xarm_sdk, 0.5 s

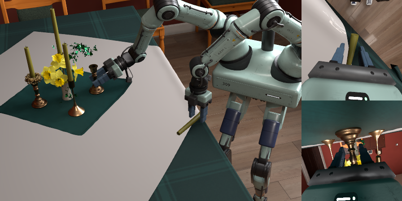R 321 -618 56, 74 -56 -37, 61 79 0, 44. L 302 -130 16, 0 0 -100, 20 98 0, 44. Camera 1510 396 1021, -70 -43 -58, -50 87 -4
right.set_servo_cartesian([320.5, -617.9, 55.7, 179.4, 68.1, 141.9])
right.set_gripper_position(398)
left.set_servo_cartesian([301.8, -130.3, 15.9, 179.8, -0.1, 168.7])
left.set_gripper_position(398)

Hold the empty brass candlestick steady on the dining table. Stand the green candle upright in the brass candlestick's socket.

right.set_servo_cartesian([321.7, -618.6, 55.0, 179.4, 68.1, 141.9])
right.set_gripper_position(36)
left.set_servo_cartesian([301.8, -130.4, 15.1, 179.9, 0.0, 168.7])
left.set_gripper_position(36)
